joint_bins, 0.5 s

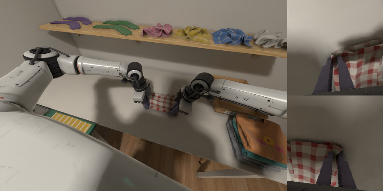R joints 86 19 -102 90 -93 65 -26, 477 -3 797, 6 20 -98, -99 -11 -8, 13. L joints 82 46 -96 108 -100 67 -19, 455 147 797, 11 -19 -97, 99 14 9, 13. Torso joints 314. Base. Head 24 49. Camera 140 31 1280, 60 27 -76, 41 -91 0

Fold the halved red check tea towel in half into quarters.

129 127 129 127 129 129 128 45 129 129 128 132 127 129 131 54 128 128 128 128 128 128
